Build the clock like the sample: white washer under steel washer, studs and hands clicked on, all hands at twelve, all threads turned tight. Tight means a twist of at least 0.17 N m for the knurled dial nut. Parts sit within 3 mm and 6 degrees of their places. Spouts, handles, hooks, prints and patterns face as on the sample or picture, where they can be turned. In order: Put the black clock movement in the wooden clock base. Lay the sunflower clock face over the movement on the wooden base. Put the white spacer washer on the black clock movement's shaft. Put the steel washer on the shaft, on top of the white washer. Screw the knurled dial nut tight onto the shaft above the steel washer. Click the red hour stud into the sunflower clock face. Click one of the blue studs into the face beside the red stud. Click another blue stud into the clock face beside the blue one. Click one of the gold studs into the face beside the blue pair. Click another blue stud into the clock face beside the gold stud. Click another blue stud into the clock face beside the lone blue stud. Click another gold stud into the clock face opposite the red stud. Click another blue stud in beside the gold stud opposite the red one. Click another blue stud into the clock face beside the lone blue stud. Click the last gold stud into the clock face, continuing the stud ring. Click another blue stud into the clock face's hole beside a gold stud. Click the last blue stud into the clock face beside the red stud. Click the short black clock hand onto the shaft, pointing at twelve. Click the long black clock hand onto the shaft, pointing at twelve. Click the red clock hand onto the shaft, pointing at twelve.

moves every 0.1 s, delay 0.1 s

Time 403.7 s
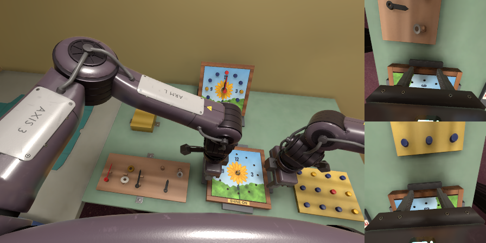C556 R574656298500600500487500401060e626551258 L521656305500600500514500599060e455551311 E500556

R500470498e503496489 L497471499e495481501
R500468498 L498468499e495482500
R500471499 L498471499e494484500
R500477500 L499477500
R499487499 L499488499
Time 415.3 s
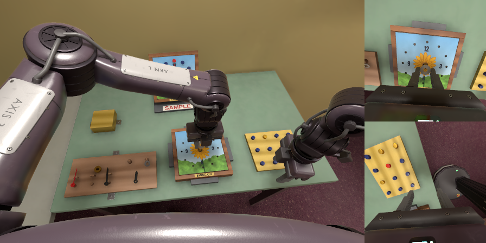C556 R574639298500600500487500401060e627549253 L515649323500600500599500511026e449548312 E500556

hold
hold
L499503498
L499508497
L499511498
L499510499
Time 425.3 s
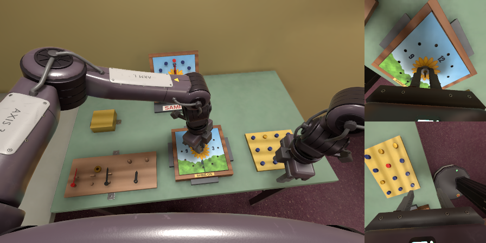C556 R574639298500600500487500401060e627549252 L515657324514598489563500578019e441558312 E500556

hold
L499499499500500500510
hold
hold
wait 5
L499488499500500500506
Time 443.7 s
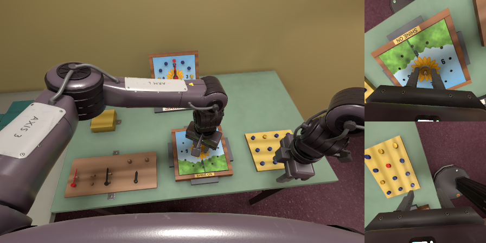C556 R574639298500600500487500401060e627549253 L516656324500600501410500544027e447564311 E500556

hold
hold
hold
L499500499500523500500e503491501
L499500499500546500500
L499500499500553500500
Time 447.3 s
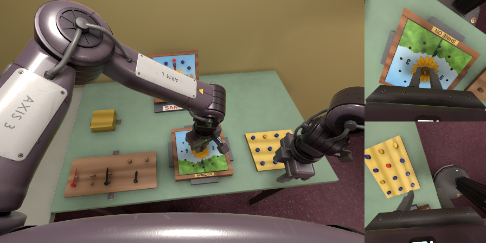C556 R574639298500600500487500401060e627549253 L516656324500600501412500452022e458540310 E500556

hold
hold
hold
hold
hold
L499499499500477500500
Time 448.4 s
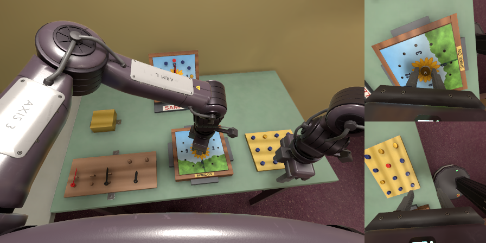C556 R574639298500600500487500401060e627549253 L516656324500600500479500402032e454547312 E500556

L499500499500447500500
L499499499501447500500
L499499499501447500500
L499500498500447499500
L499500499500447499500
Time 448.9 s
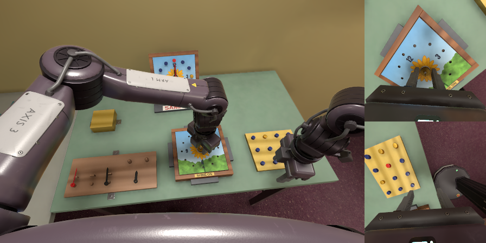C556 R574639298500600500487500401060e627549253 L516656324500600500572500431032e449557312 E500556

L499499499500447500500e501509499
L500499499500446500500e502503499
L500499499500447500500e504498500
L499499499500447500500e503499500
L499499499500447500500e502500500
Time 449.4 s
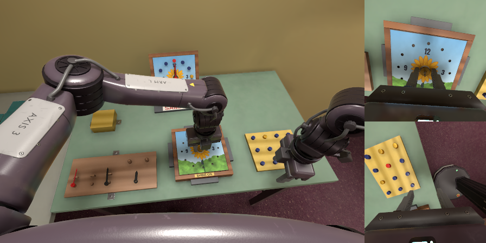C556 R574639298500600500487500401060e627549253 L516656324500600500597500525032e448561312 E500556

L499500499500446500500e500503499
L499499499500446500500e500501499
L499499499500447500500e500501499
L499500499500447500500e502500500
L499500499500447500500e501498500
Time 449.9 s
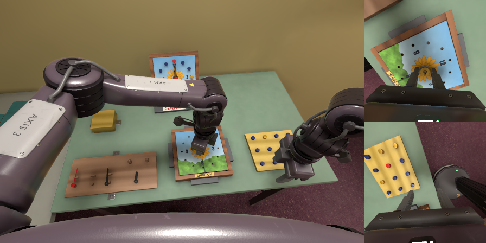C556 R574640298500600500487500401060e627549253 L516657324500600500529500596032e448562311 E500556

L499499499500447500500e502499500
L499499499500447500500e503498500
L499499499500446500500
L499499499500446500500e500502499
L499500498500450499500
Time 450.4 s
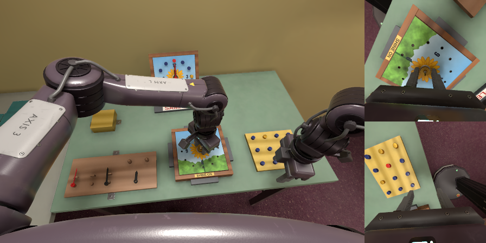C556 R574640298500600500487500401060e627549253 L516657324500600500425500567032e448562311 E500556

L499499499500470499500e500502500
L499499499500490500500
hold
hold
L499500499500500500468
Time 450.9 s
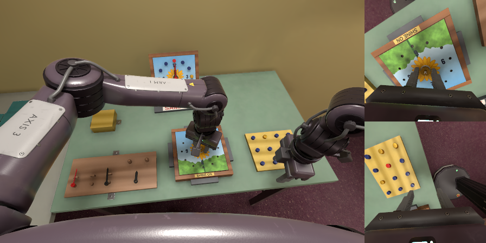C556 R574639298500600500487500401060e627549253 L516656324500600500410500544032e448562311 E500556

hold
hold
hold
hold
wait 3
L499499499500523500500
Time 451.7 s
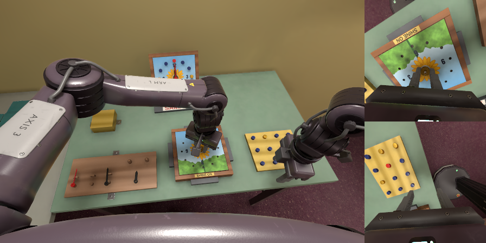C556 R574639298500600500487500401060e627549253 L516657324500600500410500544023e448563311 E500556

L499499499500546500500
L499499499500553500500
L500499499500553500500e508484501
L499499499500553500500
L499499499501553500500e508483500
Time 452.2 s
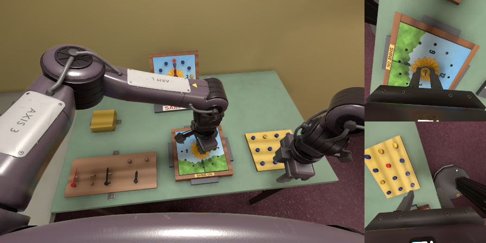C556 R574639298500600500487500401060e627549253 L516656324500600500474500597023e450556312 E500556

L499499499500554500500
L499499499500554500500e510481499
L499499499500553499500
L499499499500553500500
L499499500501553500500
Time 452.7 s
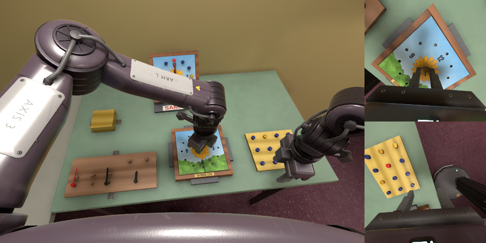C556 R574639298500600500487500401060e627549253 L516656324500600500569500572023e454547312 E500556

L499499500501553500500e507491498
L499499499500554500500e504498499
L499499499500554500500e501502500
L499499499500553500500e501501500
L500499499500553500500e501501500
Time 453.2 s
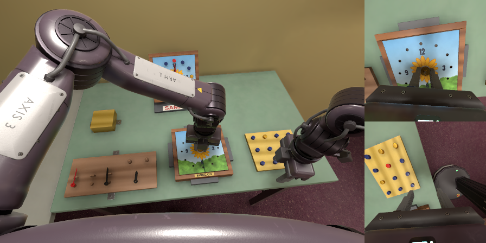C556 R574639298500600500487500401060e627549253 L515657324500600500598500478023e456543311 E500556

L500499499500554500500e501501500
L500499499500554500500e501501500
L499499499500553499500e500499500
L500499499500553499500e500500500
L500499499500554500500e501501500
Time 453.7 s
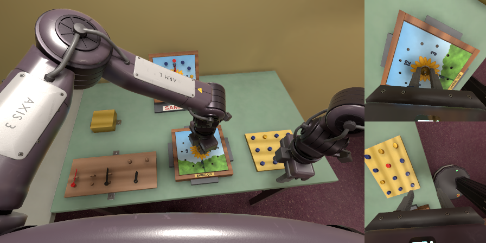C556 R574639298500600500487500401060e627549253 L515657324500600500532500405023e456543311 E500556

L500499499500554500500e501502500
L500499499500553500500e500499500
L500499499500553499500e503499499
L500499499500554500500e501500500
L500499499500550500500
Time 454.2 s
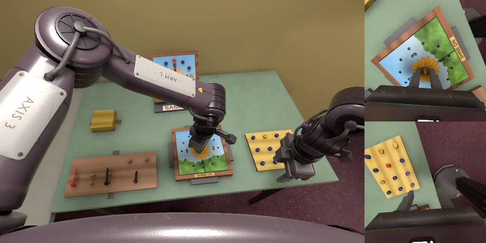C556 R574639298500600500487500401060e627549253 L516656324500600500436500423023e457542311 E500556

L499499499500531499500
L499499499
L499499499500501500500
hold
L499499499500500500510
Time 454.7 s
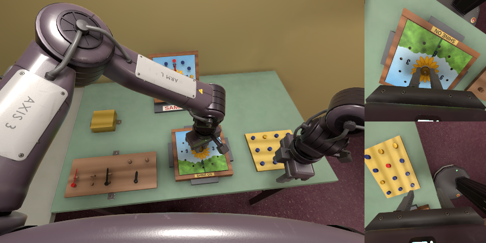C556 R574640298500600500487500401060e627549253 L516657324500600500412500452023e458541310 E500556

L499499499500500500508
hold
hold
hold
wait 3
L499500499500477499500
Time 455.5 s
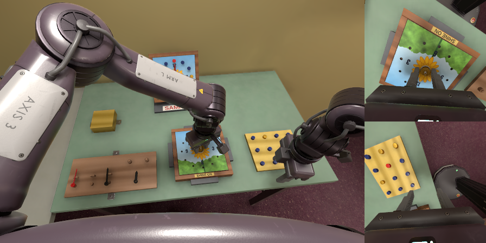C556 R574639298500600500487500401060e627549253 L516657324500600500412500452031e458540310 E500556

L499500499500455499500
L499499499500447500500
L499499499500446500500
L500500499500447500500
L500500499500447500500
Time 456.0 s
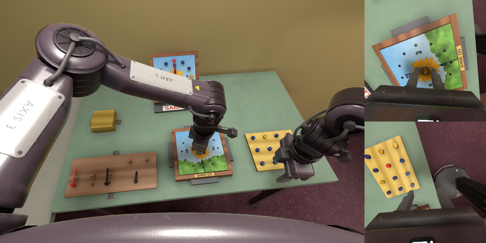C556 R574639298500600500487500401060e627549253 L516657324500600500488500401031e452550312 E500556

L499499498500447500500
L498499499501446500500
L499499499501446500500
L500499499500447500500
L499499499500447500500
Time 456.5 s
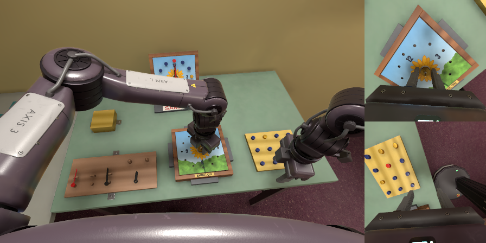C556 R574639298500600500487500401060e627549253 L516657324500600501572500431031e449558312 E500556

L499500499500447500500e499507499
L499500499500447500500e502500500
L499499499500447500500e502499500
L499499499500446500500e500504499
L499499499500446500500e500503499
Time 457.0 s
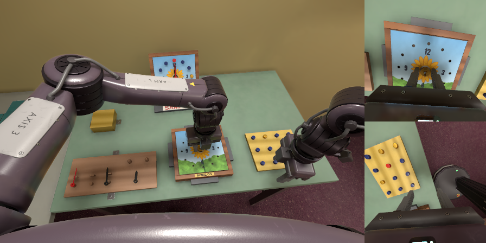C556 R574639298500600500487500401060e627549253 L516656324500600500594500535031e448562311 E500556

L499499499500446500500e502498500
L500499499500447500500e503498500
L500499499501447500500e503499500
L499500499501446500500e502500500
L499500499500446499500e501500500
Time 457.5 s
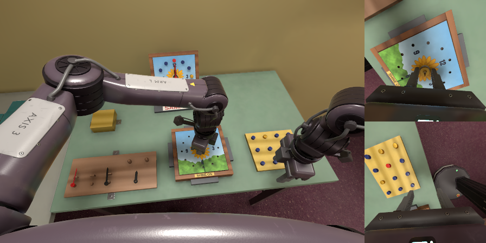C556 R574639298500600500487500401060e627549253 L516656324500600501518499598031e448561312 E500556

L499499499500446499500e501499500
L498499499500447500500e500503499
L499499499500447500500e501503499
L499500499500446500500e500502499
L499500499500450499500
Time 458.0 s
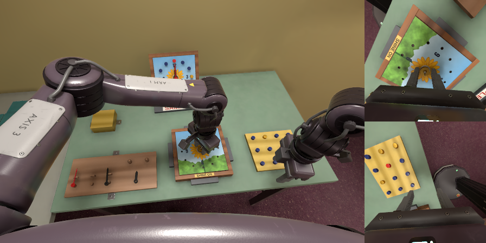C556 R574640298500600500487500401060e627549253 L516657324500600501433499574031e448562311 E500556

L499499499500469499500
hold
L499499499500499500500
hold
L500499498500500500469
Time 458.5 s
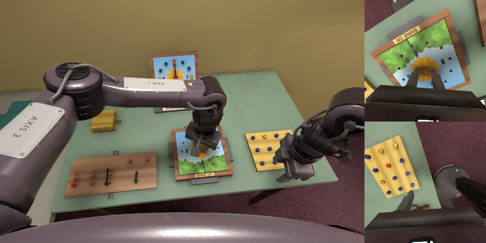C556 R574639298500600500487500401060e627549253 L516657324500600501410500544031e447564311 E500556

hold
hold
hold
L499500499
hold
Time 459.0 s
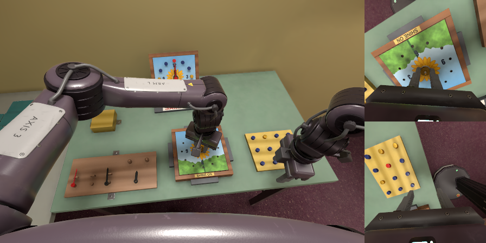C556 R574639298500600500487500401060e627549253 L516657324500600501410500543023e447564311 E500556

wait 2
L499500499500516500500
L499500499500532500500e506488502
L499500499500538500500
L499500499500538500500
L499500499500538500500
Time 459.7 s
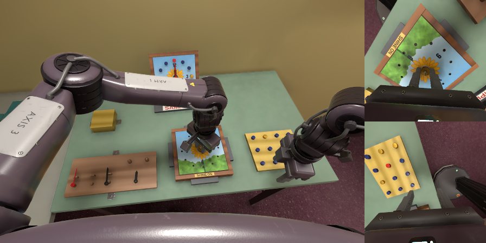C556 R574639298500600500487500401060e627549253 L516656324500600500444500583023e448559312 E500556

L499500499500538500500
L500500499500537500500
L499500499501537500500e507486500
L499500499501538500500
L499500499500538500500
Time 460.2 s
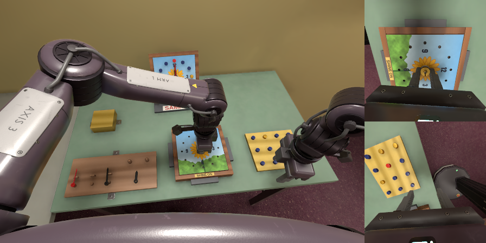C556 R574639298500600500487500401060e627549253 L516657324500600501506499600023e450554312 E500556

L499500499500537500500
L499500499500537500500
L499500499501538500500
L499500499501538500500e509487498
L499500499500538500500
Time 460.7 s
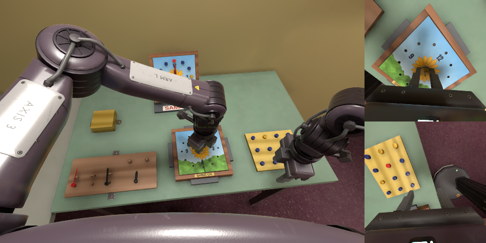C556 R574640298500600500487500401060e627549253 L516657324500600500571499571023e453548312 E500556

L499500499500537500500
L499500499501537500500
L499500500501538500500e504497499
L499500499500538500500e501503500
L500500499500537500500
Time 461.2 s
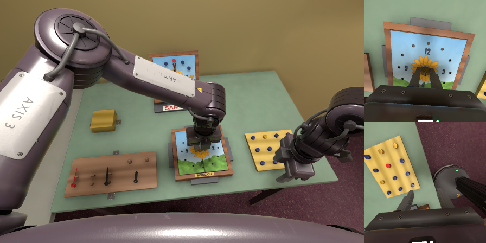C556 R574639298500600500487500401060e627549253 L515656324500600500600500499023e456543311 E500556

L500500499500537500500e501501500
L499500499500538500500
L499500500500538499500e501502500
L500500500501538500500e498503501
L500500499501537500500e498504501
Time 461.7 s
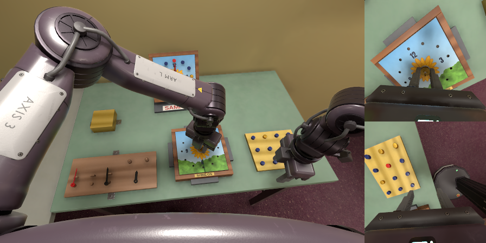C556 R574639298500600500487500401060e627549253 L516656324500600500574500433023e457542311 E500556

L500500499500537500500
L499500499500537500500e501502500
L499500499500538499500
L499500499500538499500e501503500
L500500499500538500500e498504501
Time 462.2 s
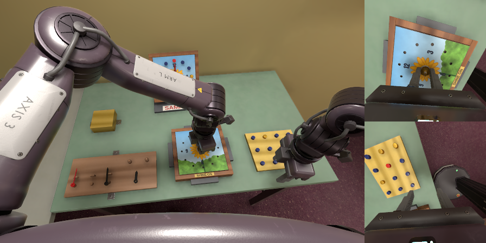C556 R574639298500600500487500401060e627549253 L516656324500600500511500401023e456542311 E500556

L499500499500537500500e501503500
L499500500500537500500e501502500
L500500499500537500500e501500500
L500500499500538500500e501501500
L500500499500538500500
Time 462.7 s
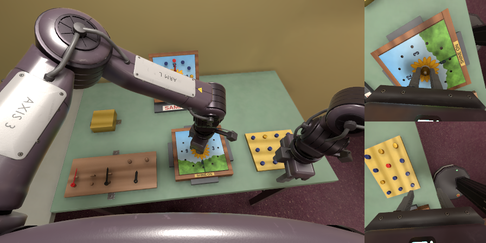C556 R574639298500600500487500401060e627549253 L516656324500600500450500414023e457542311 E500556

L500500499500535500500e503496499
L499500499500522500500
hold
hold
L499500499500500499510
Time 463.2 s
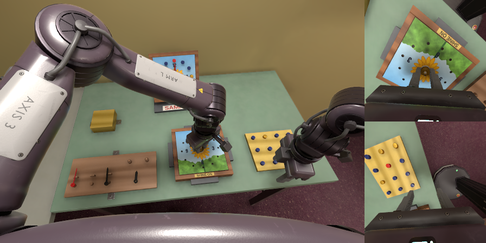C556 R574639298500600500487500401060e627549253 L516656324500600500419500441023e458541310 E500556

L499500499500500499508
hold
hold
hold
hold
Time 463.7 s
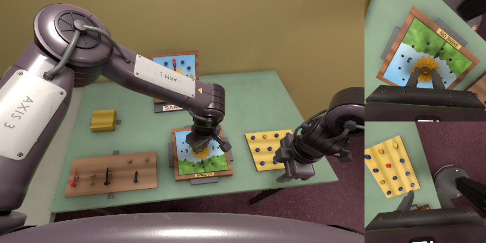C556 R574639298500600500487500401060e627549253 L516656324500600500419501441031e457541310 E500556

hold
hold
L499499499500479500500
L499499499500458500500
L499499499500452500500
L499499499500452500500
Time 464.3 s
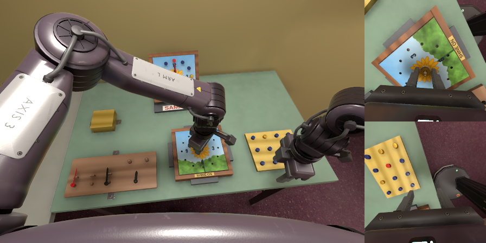C556 R574639298500600500487500401060e627549253 L516656324500600500449500414031e455544311 E500556

L499500499500452500500
L499500499500452500500
L499499499500452500500
L499499500500452500500
L499500499500452500500
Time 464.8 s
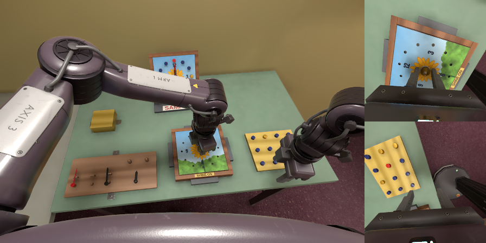C556 R574639298500600500487500401060e627549253 L516656324500600500538500407031e451553312 E500556

L499500498500451500500
L499499499501451500500
L499499499501452500500
L499500499500452500500e501505499
L499500499500455500500e503498500
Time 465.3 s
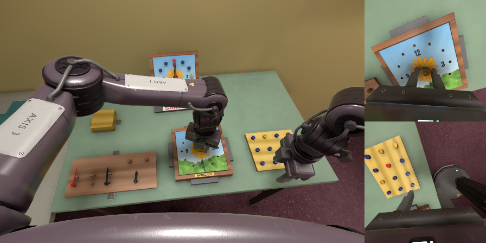C556 R574639298500600500487500401060e627549253 L515657324500600500599500484031e448562311 E500556

L500499499500472500500
L499499499500491500500
L499499499
hold
L499499499500500500469
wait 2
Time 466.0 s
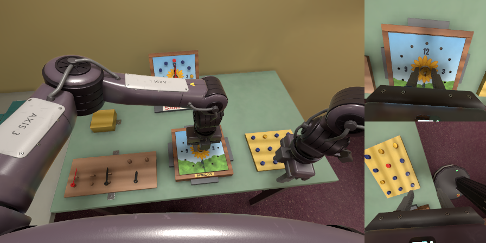C556 R574639298500600500487500401060e627549253 L516656324500600500600500509031e448561312 E500556

hold
hold
hold
hold
hold
L499499499500516499500
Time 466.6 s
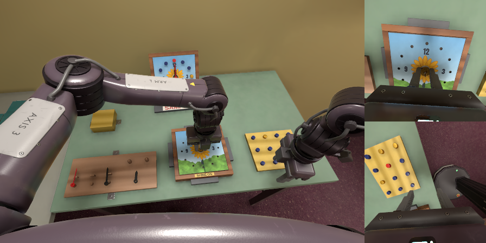C556 R574639298500600500487500401060e627549253 L516656324500600500600500509022e448561312 E500556

L499499499500532500500
L499500499500537500500
L500499499500537499500
L500499499500537500500
L500499499500537500500
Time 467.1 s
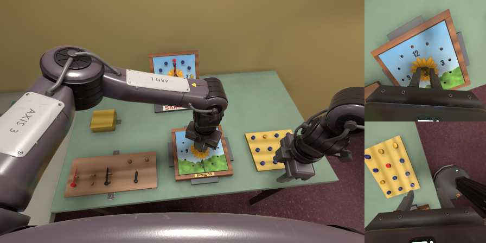C556 R574639298500600500487500401060e627549253 L516656324500600500587500451022e449557312 E500556

L500499499500537500500
L499499499500538500500
L499499499500538500500
L499499499500537500500e507487500
L499499499500537500500
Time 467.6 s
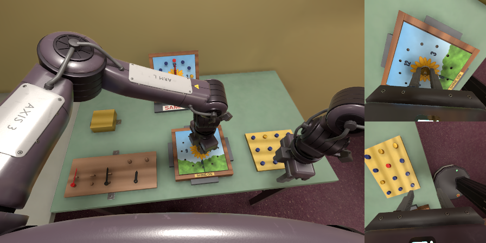C556 R574639298500600500487500401060e627549253 L516656324500600500535500406022e452551312 E500556

L499499499500537500500
L499499498500529500500
L499499499500519500500
L499499499500496500500
hold
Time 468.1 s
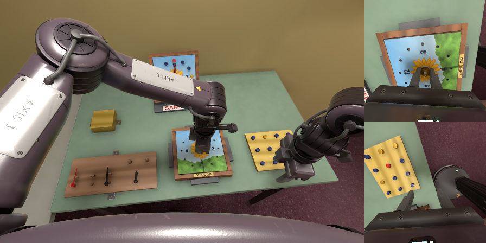C556 R574639298500600500487500401060e627549253 L516656324500600500490500401022e454546311 E500556

hold
hold
hold
L499499499500515500500
L499499499500528500500
L499499499500522500500
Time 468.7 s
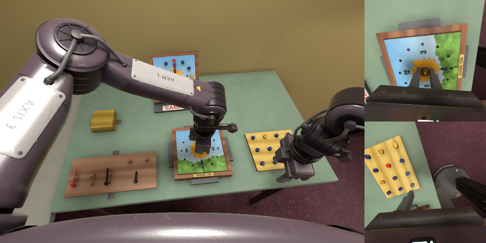C556 R574639298500600500487500401060e627549253 L516656324500600500478500402022e455545311 E500556

L499499499500510500500
hold
hold
L499499499500504500510
hold
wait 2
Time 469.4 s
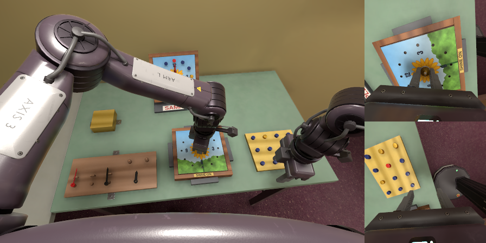C556 R574639298500600500487500401060e627549253 L516656324500600500472500404023e455545311 E500556

hold
hold
hold
hold
R505502506500500500464 L498488499
